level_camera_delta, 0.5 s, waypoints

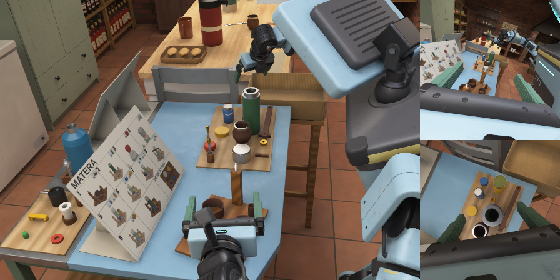R 103 654 1353, -19 86 48, 92 -2 40, 110. L -13 525 553, 5 7 100, 100 -5 -4, 110. Base. Camera 909, -4 57 82, 100 8 0

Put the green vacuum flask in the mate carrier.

R499537501500500500497 L500500500
